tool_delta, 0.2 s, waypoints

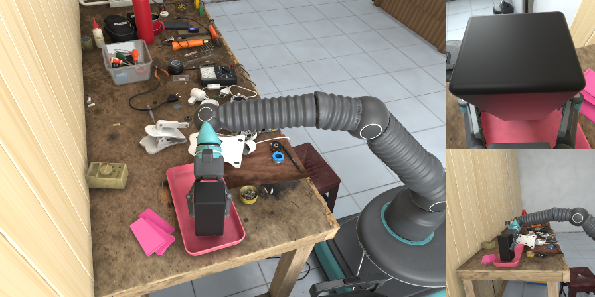R -12 676 418, 4 50 -87, -100 0 -4, 70. Camera 765, 2 73 68, 100 -3 0

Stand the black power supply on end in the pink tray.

R499500501500500500480
